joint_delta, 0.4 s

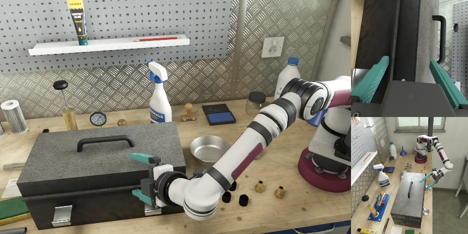R joints -73 67 52 -95 88 16, 374 475 164, 88 -19 -43, 35 -36 86, 80. Camera -5 814 670, 50 -66 -56, -81 -59 -1

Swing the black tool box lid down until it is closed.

R500503499499499503500
